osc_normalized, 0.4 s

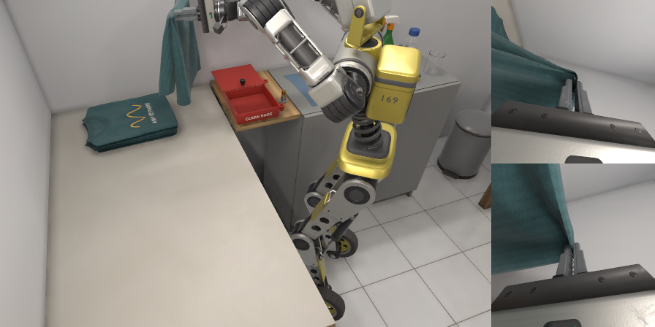R 685 -176 1262, 94 32 -9, 9 3 100, 4. L 615 27 1262, 94 33 -9, 8 3 100, 7. Base. Camera -22 1090 1748, 27 -68 -68, -93 -36 -1

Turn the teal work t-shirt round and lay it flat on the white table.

[0.002, 0.001, -0.002, 0.000, 0.000, 0.000, 0.97, 0.000, 0.000, 0.000, 0.000, 0.000, 0.000, 0.86, 0.015, 0.000, 0.006]
